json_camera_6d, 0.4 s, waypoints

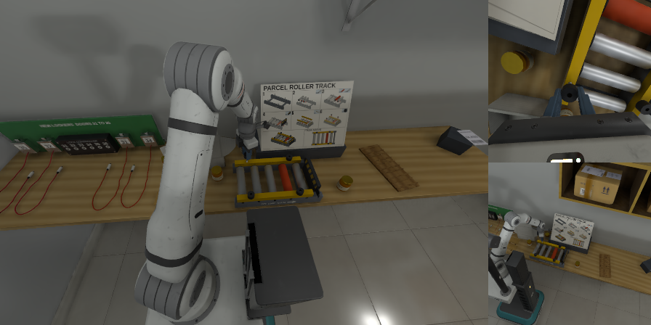R 12 -36 842, 0 64 77, 46 68 -57, 28. Base. Head -95 50. Camera 746, 0 -64 -77
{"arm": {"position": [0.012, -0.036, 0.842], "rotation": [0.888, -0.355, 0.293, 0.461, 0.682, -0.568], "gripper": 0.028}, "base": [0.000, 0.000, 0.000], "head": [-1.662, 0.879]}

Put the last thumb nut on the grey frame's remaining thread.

{"arm": {"position": [0.012, -0.019, 0.863], "rotation": [0.889, -0.354, 0.290, 0.458, 0.687, -0.565], "gripper": 0.000}, "base": [0.000, 0.000, 0.000], "head": [-1.655, 0.876]}
